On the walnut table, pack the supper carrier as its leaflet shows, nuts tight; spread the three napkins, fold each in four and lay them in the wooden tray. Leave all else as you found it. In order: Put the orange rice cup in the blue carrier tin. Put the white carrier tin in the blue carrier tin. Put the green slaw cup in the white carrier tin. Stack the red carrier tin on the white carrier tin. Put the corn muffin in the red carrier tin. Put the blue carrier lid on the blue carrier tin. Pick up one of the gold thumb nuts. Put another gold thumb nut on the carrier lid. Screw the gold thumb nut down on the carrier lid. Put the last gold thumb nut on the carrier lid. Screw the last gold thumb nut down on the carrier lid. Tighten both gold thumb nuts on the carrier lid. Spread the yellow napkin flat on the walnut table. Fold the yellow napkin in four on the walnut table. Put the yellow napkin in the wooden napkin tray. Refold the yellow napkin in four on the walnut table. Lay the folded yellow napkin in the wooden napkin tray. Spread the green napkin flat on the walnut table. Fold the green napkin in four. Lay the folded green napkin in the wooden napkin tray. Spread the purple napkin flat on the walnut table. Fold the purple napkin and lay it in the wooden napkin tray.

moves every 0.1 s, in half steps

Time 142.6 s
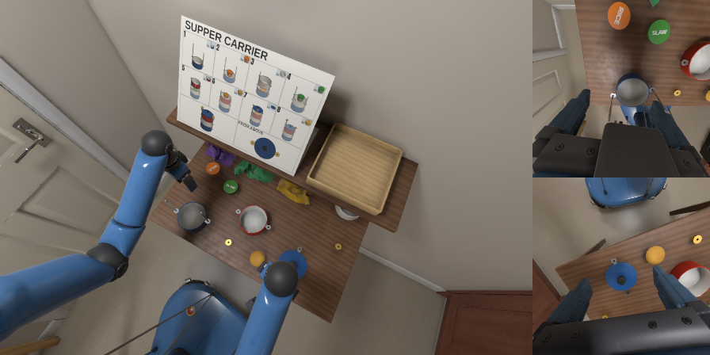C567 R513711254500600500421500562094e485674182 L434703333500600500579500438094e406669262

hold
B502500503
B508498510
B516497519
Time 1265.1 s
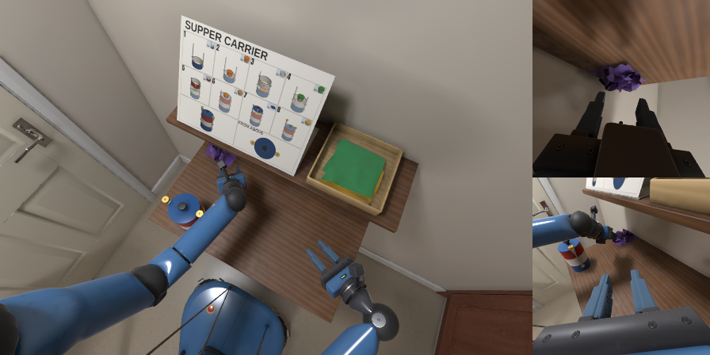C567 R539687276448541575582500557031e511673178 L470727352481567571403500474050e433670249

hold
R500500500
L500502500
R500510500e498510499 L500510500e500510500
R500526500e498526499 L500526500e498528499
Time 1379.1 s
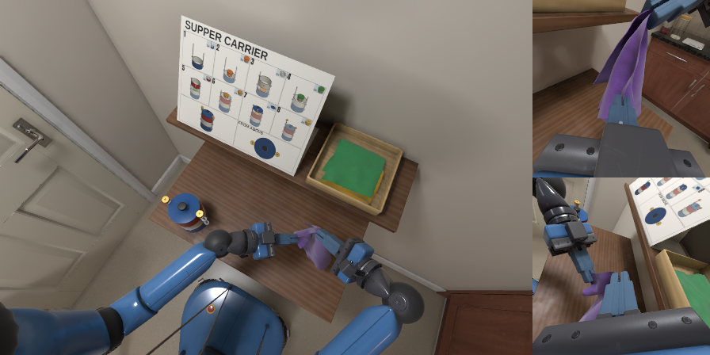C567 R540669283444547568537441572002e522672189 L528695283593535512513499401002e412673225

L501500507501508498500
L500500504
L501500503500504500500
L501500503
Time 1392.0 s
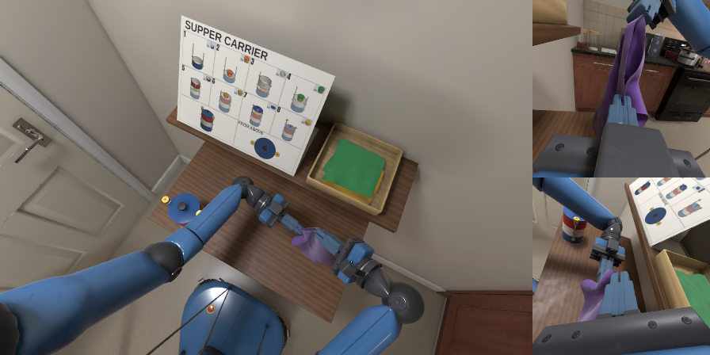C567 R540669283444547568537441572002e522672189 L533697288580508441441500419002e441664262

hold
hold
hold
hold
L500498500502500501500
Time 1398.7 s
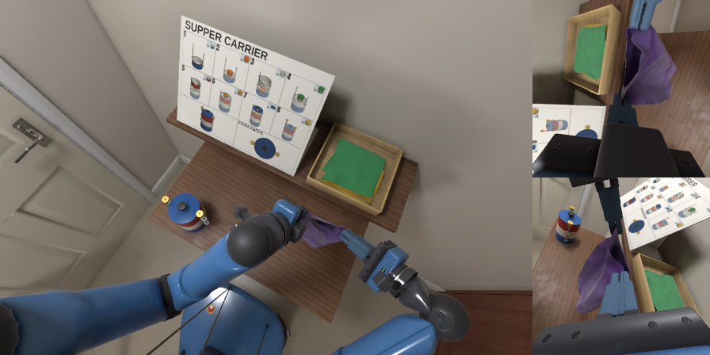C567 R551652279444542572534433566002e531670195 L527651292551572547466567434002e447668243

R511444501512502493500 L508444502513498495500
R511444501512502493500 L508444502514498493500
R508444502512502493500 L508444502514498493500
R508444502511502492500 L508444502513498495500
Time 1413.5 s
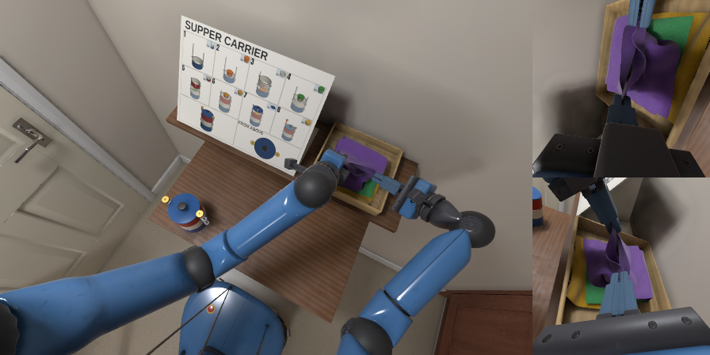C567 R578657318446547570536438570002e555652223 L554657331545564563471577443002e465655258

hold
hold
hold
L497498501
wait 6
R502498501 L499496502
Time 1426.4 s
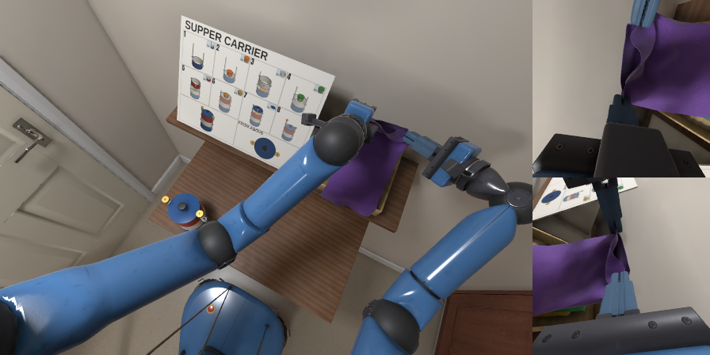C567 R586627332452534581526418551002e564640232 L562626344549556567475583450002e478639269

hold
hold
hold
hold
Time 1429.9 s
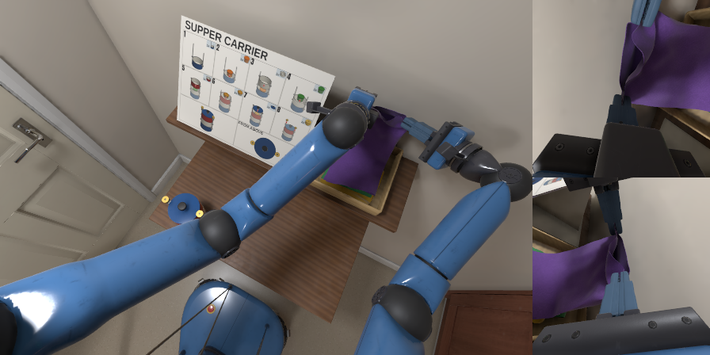C567 R589630344451532581525416548002e566631238 L564630356545555570475583451002e480634274

R504520500 L503520499
R504520500 L503522499
R504520497 L503522499
R504522497 L501522498
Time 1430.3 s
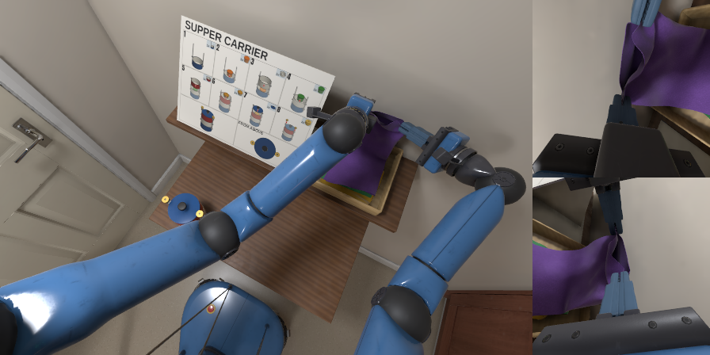C567 R590635343451532581524416548002e566632238 L565635356545555570475583451002e479635273

R502524496502500501500 L500522496500498500500
R503524495 L500524496
R503524495 L500524496502496501500
R500524496 L500524496504496502500
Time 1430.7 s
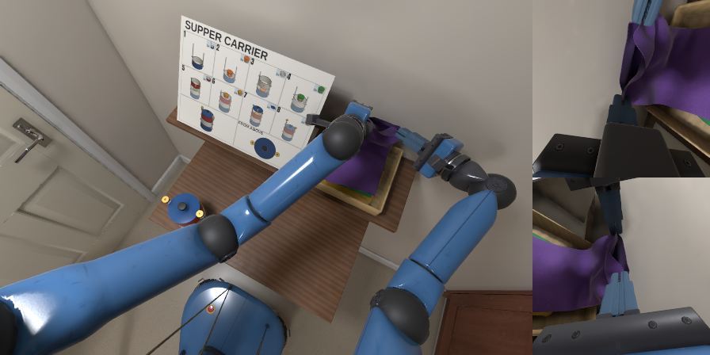C567 R590640343451531581525415547002e566633237 L566640356544555571476583451002e479637272

R501526494500500500500 L500526496504496502500
R501524494 L500526496
R501522494500498500500 L498522495502498501500
R499522493 L496520494504498502500
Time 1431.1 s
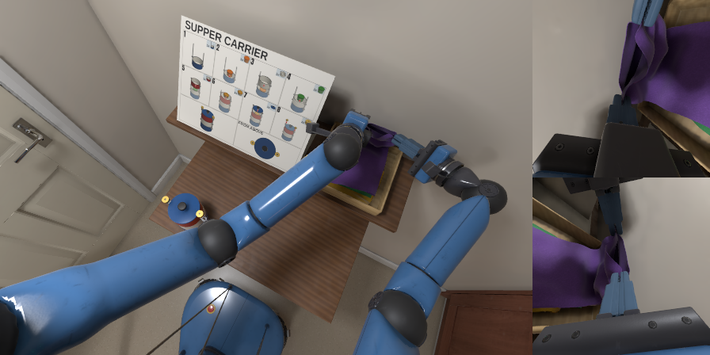C567 R590646342450531581524415547002e565634236 L566646355542554573476584452002e478639270

R497518492496500503500 L497518492
R496514489494500504500 L496514489502498501500
R495510487495500502500 L493510486
R493510486495500502500 L493510486
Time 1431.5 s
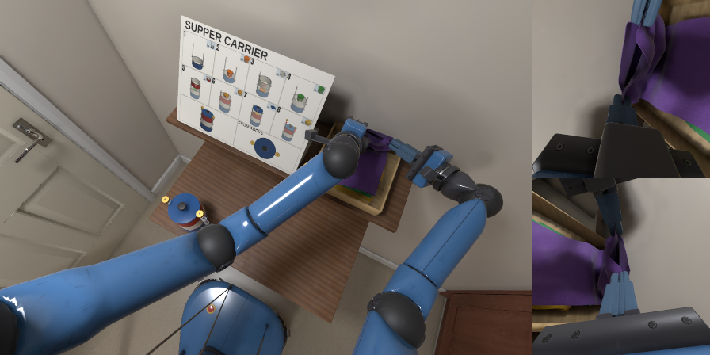C567 R590650340449532580526417550002e565636235 L565649352541553574476585453002e477641268

R493508486494500504500 L493508486
R494506484494500504500 L492506485498500499500
R494506484495500502500 L492506485
R492504485495500502500 L492506485
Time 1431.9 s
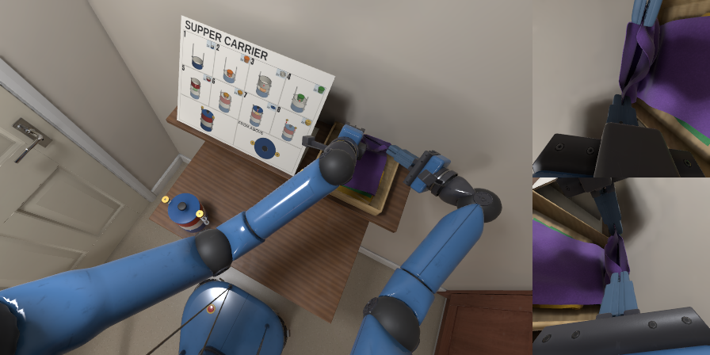C567 R588652337448534578528420553002e563639233 L564651349541554574476584452002e475644266

R491502482495500502500 L492504485498502499500
R491504482496500503500 L490502484
R491502482496500503500 L490502484498502499500
R493502481 L491502482497502501500
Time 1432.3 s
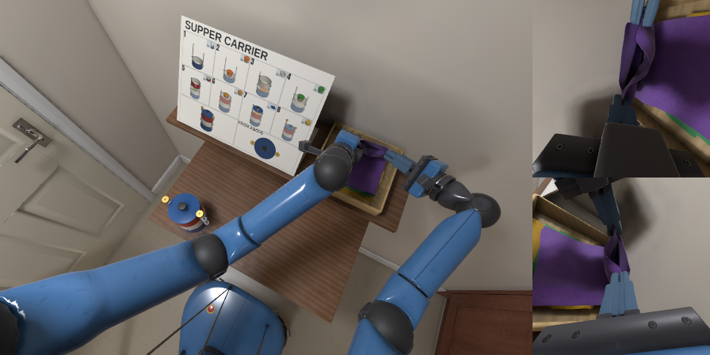C567 R586652333448536577529422556002e562642231 L562652346543554572476584451002e473647264

R493502481496500503500 L491502482497502501500
R492502483495500502500 L491504482
R492504483495500502500 L492502483498502499500
R492504483 L492502483
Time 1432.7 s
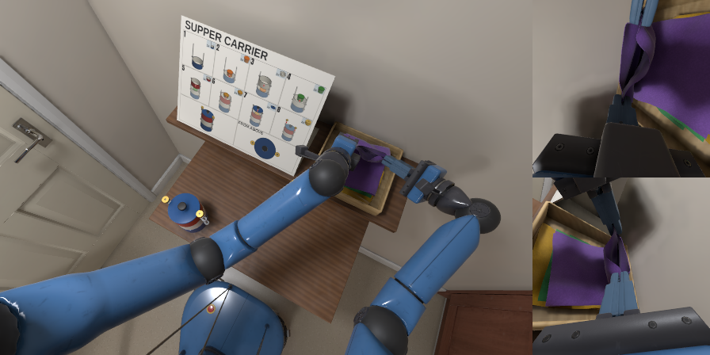C567 R584653329447538576530425558002e560645228 L560652342544555571475583451002e471650262

R491502482495500502500 L490504484497502501500
R491504482492500503500 L490504484496502500500
R492506483492502503500 L492506485495502502500
R494508484492502503500 L492508485495502502500
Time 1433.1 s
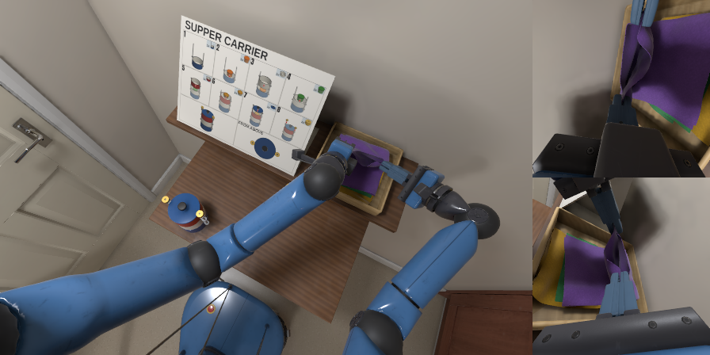C567 R583654326447540575532428562002e559648226 L558654338545558568474582448002e469652261

R492508483492502503500 L492508485495500502500
R492508485489500504500 L492508485495500502500
R492508485489500504500 L492508483495502502500
R492506485490502502500 L492508485493502501500
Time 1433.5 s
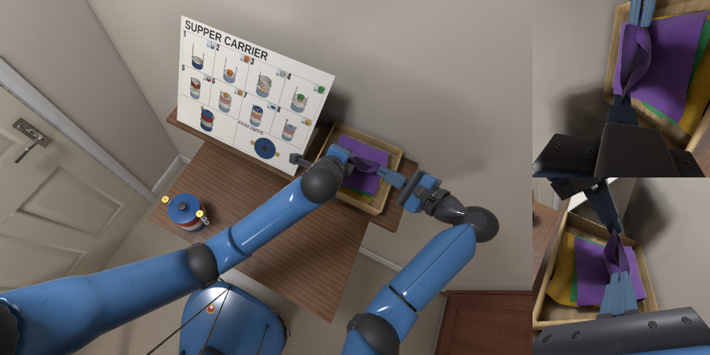C567 R581656323446544572534433566002e558649225 L557655335545560566472579446002e468653260

R493506486492502503500 L491506487495500502500
R494506489492500503500 L493506488495500502500
R495504491495500502500 L495504491
R496502494497500501500 L497502496
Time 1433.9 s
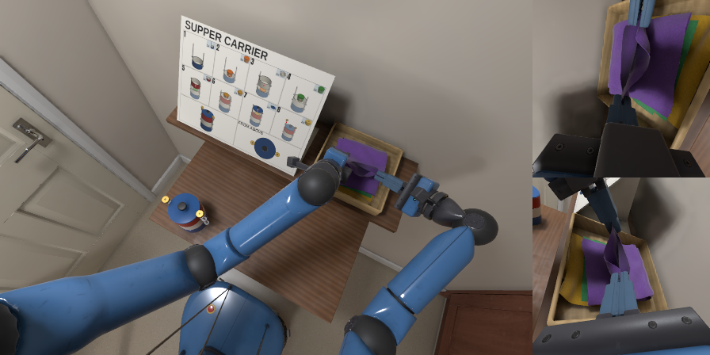C567 R580657320446547570536438570002e557650224 L555657332544564563471577443002e467654259

hold
hold
L498498499
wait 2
R501500498 L498500499
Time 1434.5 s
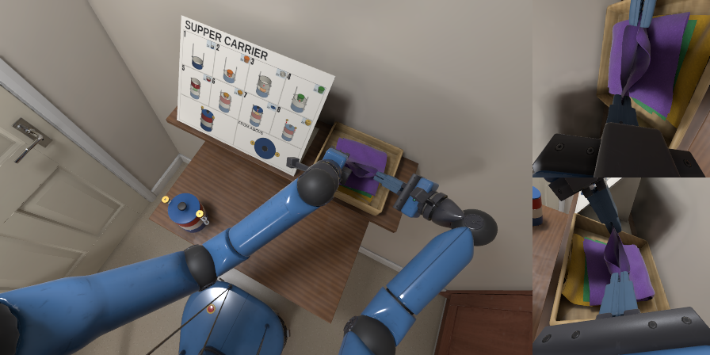C567 R579658319446547570536438570002e557651224 L555657332544564563471577443002e467654259

R499502497498502499500 L499502497
R498504495496502500500 L498504495497500501500
R497506492496502500500 L496506494
R497508492496502500500 L494506493
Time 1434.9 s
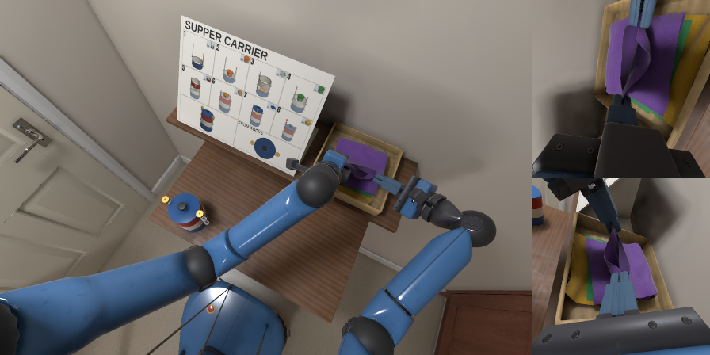C567 R579659318447549569537440571002e556651223 L554658331544565562471576442002e466654259

R495508491493500501500 L495508491499500502500
R495508491493500501500 L495508491
R495508491496502500500 L494510493497500501500
R495510491496502500500 L494510493
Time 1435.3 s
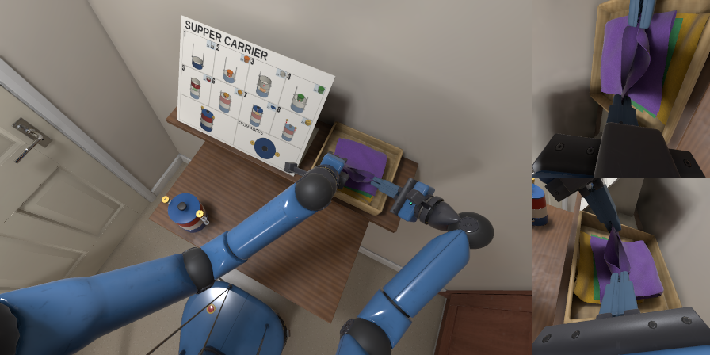C567 R578661317447552567538443573002e555652222 L554660329544566561470575441002e465655257

R495508491494502499500 L493508490
R497506492494502499500 L495508491499500502500
R497506492496502500500 L496506494
R496506494497500501500 L495504496
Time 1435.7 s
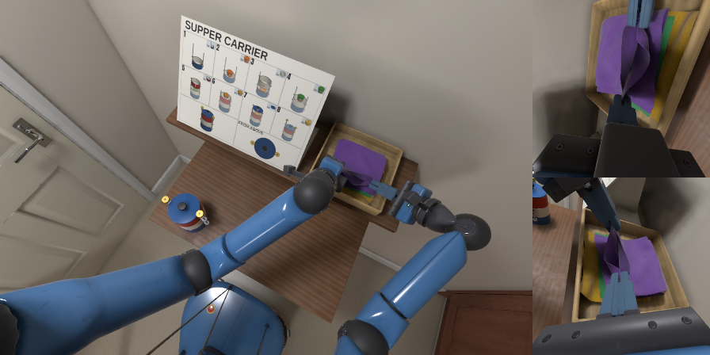C567 R577663315448554566539446575002e554653222 L553662328544566561470574441002e464656257

R500504496497500501500 L497502496
hold
hold
hold
R499496502 L499496502
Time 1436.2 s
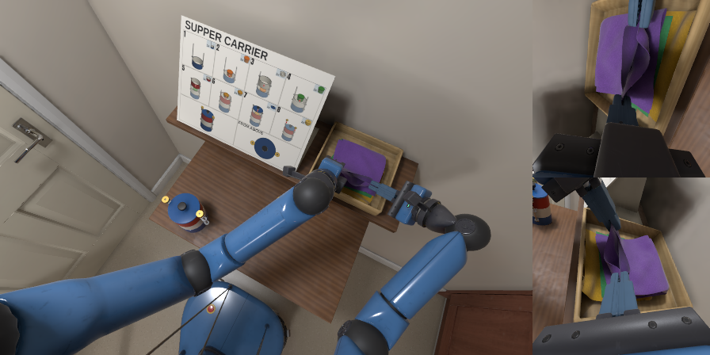C567 R577663315448554566539447575002e554653222 L553662327544566561470574441002e464657256

R502492505503500499500 L500492504
R505486509506500496500 L505486509503500499500
R507480512511498496500 L507480514
R509474518512498497500 L508474517503498499500
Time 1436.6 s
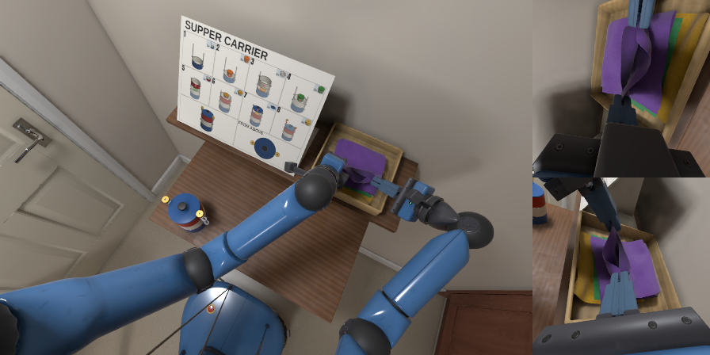C567 R578660317448552568537443573002e555653222 L553659329544565562470575442002e465655257

R512470521512498497500 L509470519505498498500
R512468521513498495500 L510470520505498498500
R512470521513498495500 L510470520505500498500
R511470523513500495500 L510470520505500498500
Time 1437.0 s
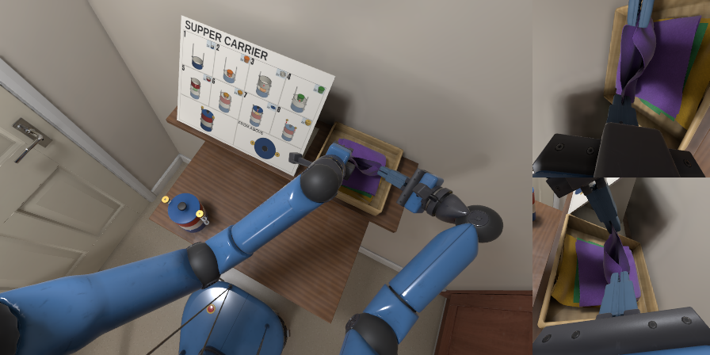C567 R581653322448546572534434567002e557649225 L556652334544562565471578444002e468652260

R510470522513500495500 L510470522505498498500
R511470523513498495500 L511472523505498498500
R513474524512498497500 L511472523
R514474526511500496500 L512472526503500499500
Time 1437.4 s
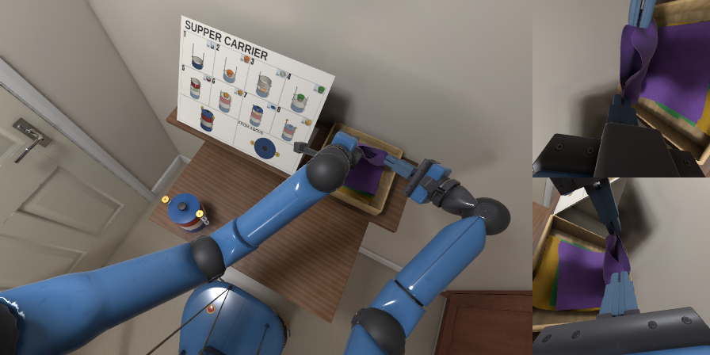C567 R583648327449541575532427561002e560646228 L558647339544560567473580446002e472648263

R514472526511500494500 L513472528504500500500
R514474526511500494500 L513474528504498500500
R514476526509500495500 L511474527504498497500
R514474526509500495500 L512476526504498497500
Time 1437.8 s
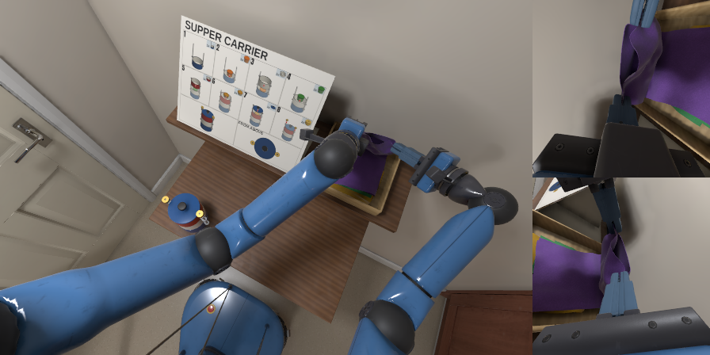C567 R586642333450537578529422555002e562641231 L562641345544558569474582448002e475643267

R512476526509500495500 L512478526
R511482523509500495500 L510482525503500499500
R510488520508500497500 L509488519
R509494519505500498500 L507492519
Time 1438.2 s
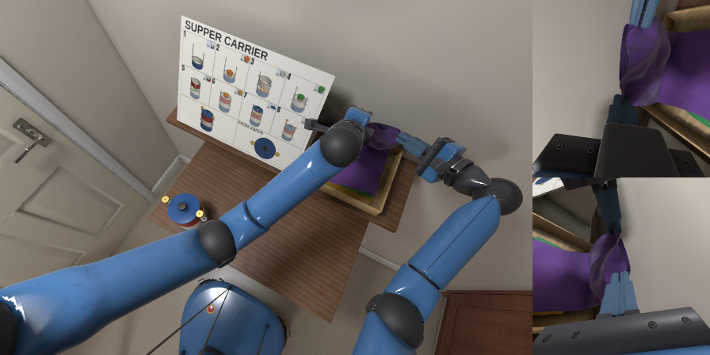C567 R589638339450533580526417550002e565636235 L564637351545556570475583450002e478639270

R509496518504500497500 L507496519
R508498515504500497500 L508500517
R507502514504500497500 L507502514
R506508511 L504506511502498501500
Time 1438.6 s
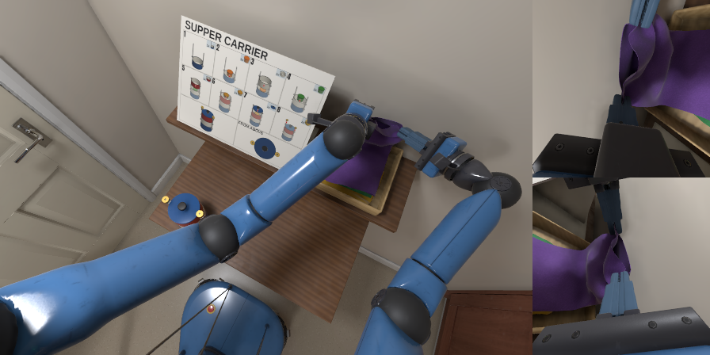C567 R591638343451532581524416548002e566633237 L566638355544556570475583450002e479636272

R506512507503500499500 L502510505
R504518502 L503518499502498501500
R501522498 L500522496504498500500
R500524496 L498524495504496500500
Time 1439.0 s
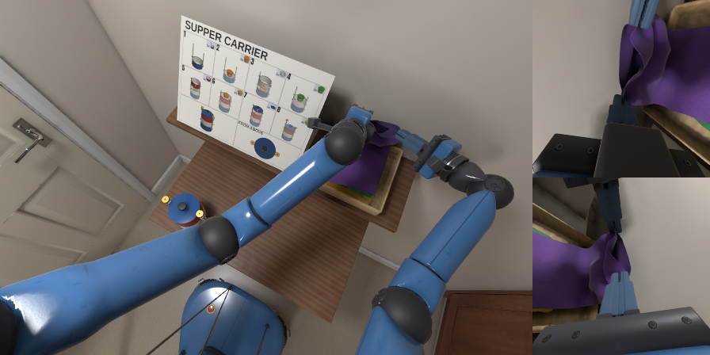C567 R591643343451531581524415547002e566632237 L566642355543555572475584451002e479637271

R500524496 L497524496504496502500
R500522496499500502500 L497522496
R498520495 L496520494503498499500
R496518494497498501500 L495518491503498499500
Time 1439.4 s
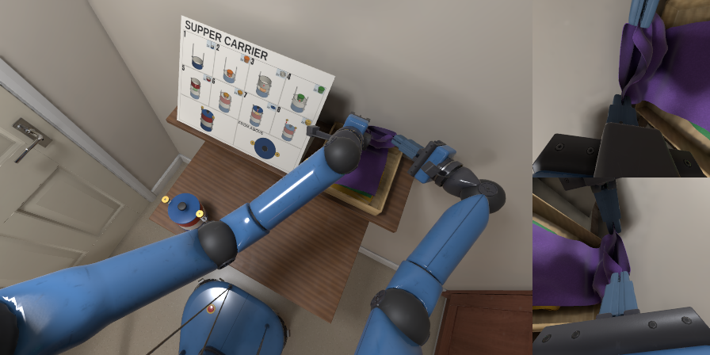C567 R591648342450531581525416548002e566633237 L566647354542553574476585452002e478639269

R497514492496498503500 L493516490502498501500
R496510489494500504500 L494510489
R495510487494502504500 L493508486
R495506487495500502500 L492508485
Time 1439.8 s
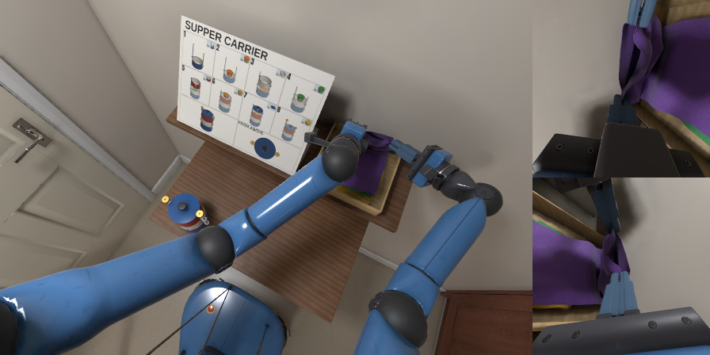C567 R590651340449533579527418551002e565635236 L565650351541553574476585453002e476642267

R495506487495500502500 L492508485
R493506486494500504500 L492506485498500499500
R492506485494500504500 L492506485497502501500
R492504483495500502500 L491504482497502501500
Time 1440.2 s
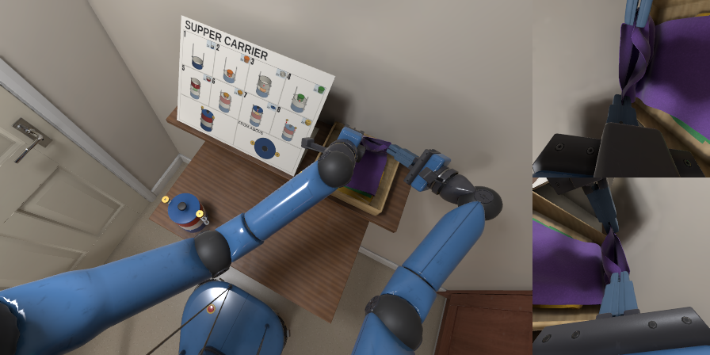C567 R589652337448536578528421555002e564637234 L563651348542554573475584452002e474645265

R491504482495500502500 L489502482496502500500
R489502482494500504500 L489502482
R491502482494500504500 L489504482497502501500
R491504481495500502500 L491504481498502499500
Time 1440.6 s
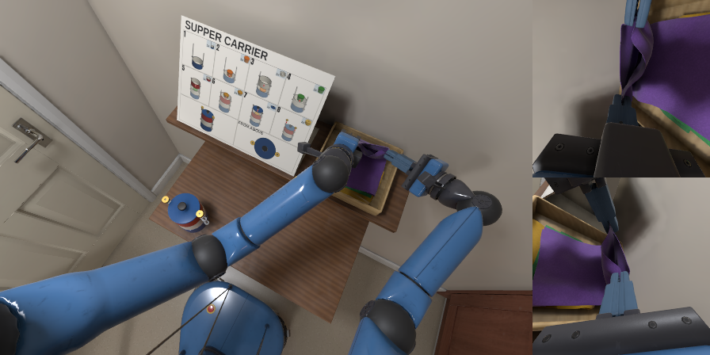C567 R586653333447538576530425558002e563641232 L561652344543556571474583450002e472648264

R491502481495500502500 L491504482496502498500
R491504482494500504500 L489504482496502500500
R491506482494500504500 L489504482495502502500
R492508483492502503500 L491508482495502502500
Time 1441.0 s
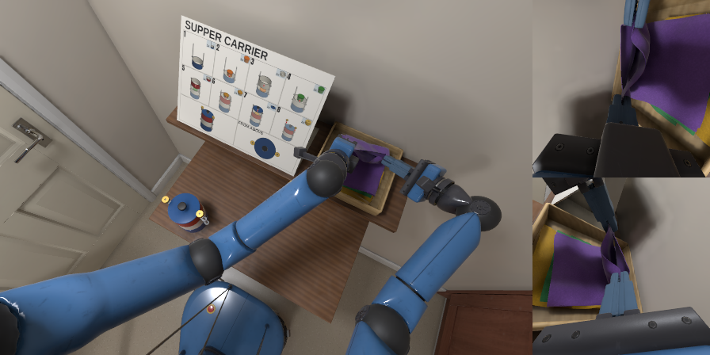C567 R585654329447540575532428562002e561644229 L559653339544558568474581448002e470650262

R492510483490502502500 L492510485495502502500
R492510483489500504500 L492510485495502502500
R492510485489502504500 L491510482493502501500
R492510485489502504500 L492512483493502501500
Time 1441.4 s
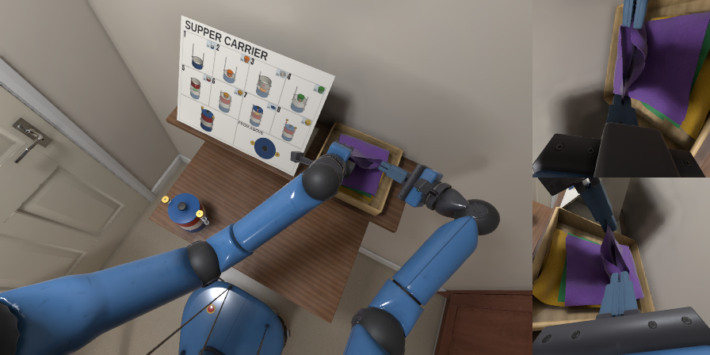C567 R583656326447545572535434567002e560646228 L557656336545562565472578444002e469652261

R492510485489502504500 L491510487495502502500
R493510486490502502500 L493510488495502502500
R494510489491502500500 L494510489
R496510489491502500500 L493510490497500501500
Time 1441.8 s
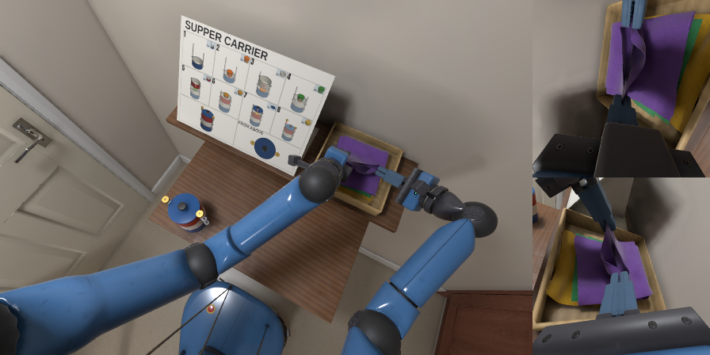C567 R581659323447549569537440571002e558648227 L556658333545564562471576442002e467653260

R495512491493502501500 L493512490
R495512491493502501500 L495512491497500501500
R495512491494502499500 L494510493496498503500
R497510492494502499500 L496508494
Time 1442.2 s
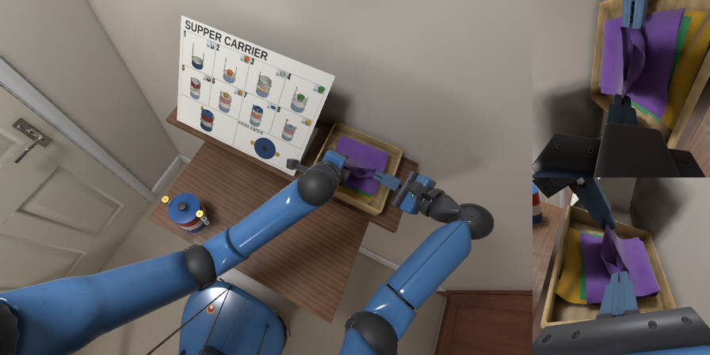C567 R581661322448552568538443573002e557649226 L555661332544566561470575441002e466654259

R498508495494502499500 L496508494
R497504496 L497506496
R499502497497500501500 L498502499
L498500499
